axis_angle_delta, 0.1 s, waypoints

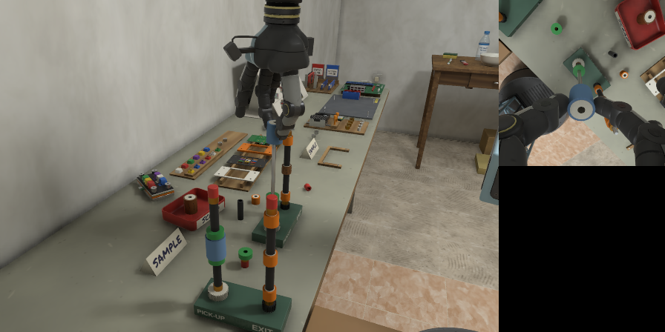R 523 253 266, 4 -1 -100, 86 -50 5, 25, tips 0 -26 176, 30 94 176, 0 22 177, -30 95 176. Camera 180 830 499, 51 -74 -43, -82 -57 0

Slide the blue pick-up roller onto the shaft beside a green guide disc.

position: 0.1 0.0 -0.8; rotation: -0.68 -0.73 -0.01 0.7; gripper: 1.2; thumb: 0.0 1.0 -0.3; middle: 0.0 -1.3 -0.5; ring: 0.0 0.0 0.0
